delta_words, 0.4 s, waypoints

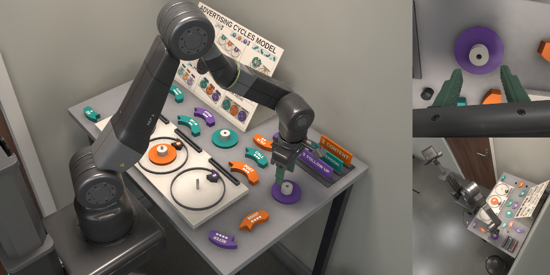R 220 964 883, 0 100 0, -61 0 -79, 52. Base. Camera 1040, 0 68 73, 100 0 0

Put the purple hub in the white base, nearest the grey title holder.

R right 13 near 4 cw 1 B500500500
